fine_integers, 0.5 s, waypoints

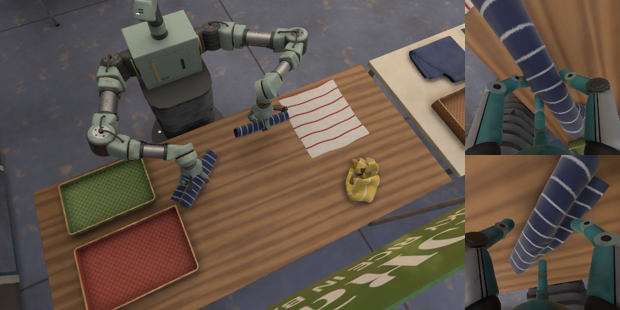R 536 -85 70, 4 3 -100, -78 -63 -5, 101, tips 0 -59 147, 50 29 147, -50 29 147. L 445 274 137, 3 0 -100, 100 0 3, 45, tips 0 39 148, 19 -18 145, -19 -18 144. Base. Camera 927 -88 1203, -34 16 -93, 41 91 1
53601,-8504,7040,-27969,13311,-344,10092,0,-5864,14669,5043,2947,14682,-5045,2926,14693,44469,27443,13651,22027,22050,382,4517,0,3941,14754,1933,-1774,14494,-1889,-1803,14434,0,0,0

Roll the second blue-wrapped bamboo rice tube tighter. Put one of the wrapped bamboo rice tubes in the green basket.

53756,-8319,2307,-27991,13247,-340,10127,0,-5890,14668,5072,2974,14680,-5073,2952,14691,44471,27448,13734,22023,22045,393,3066,0,1932,14152,1144,-659,14036,-1064,-597,13965,1,-7,-3
